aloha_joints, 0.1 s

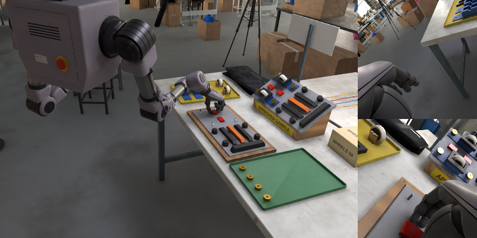R joints 22 -6 70 -35 -64 49, 602 -296 37, 4 -5 -100, 76 -65 6, 28, tips 15 25 124, 22 69 126, 5 69 125, -11 40 66, -27 37 59. L joints -2 9 126 7 -86 5, 440 300 131, 0 0 -100, -100 0 0, 96, tips 15 12 123, 26 -105 124, 5 -106 125, -16 -106 122, -40 -102 103. Torso joints 517. Base. Camera -691 -736 773, 77 38 -50, 45 -89 2
[-0.039, 0.162, 2.197, 0.127, -1.506, 0.092, 1.00, 0.015, 0.012, 0.123, 0.026, -0.105, 0.124, 0.005, -0.106, 0.125, -0.016, -0.106, 0.122, -0.040, -0.102, 0.103, 0.381, -0.098, 1.229, -0.608, -1.112, 0.851, 0.30, 0.015, 0.025, 0.124, 0.022, 0.069, 0.126, 0.005, 0.069, 0.125, -0.011, 0.040, 0.066, -0.027, 0.037, 0.059, 0.517, 0.000, 0.000, 0.000]

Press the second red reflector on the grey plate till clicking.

[-0.037, 0.161, 2.196, 0.126, -1.506, 0.091, 1.00, 0.015, 0.012, 0.123, 0.026, -0.105, 0.124, 0.005, -0.106, 0.125, -0.016, -0.106, 0.122, -0.040, -0.102, 0.103, 0.399, -0.090, 1.241, -0.564, -1.159, 0.832, 0.30, 0.014, 0.025, 0.124, 0.022, 0.069, 0.126, 0.005, 0.069, 0.125, -0.011, 0.040, 0.066, -0.027, 0.037, 0.059, 0.517, 0.000, 0.000, 0.000]
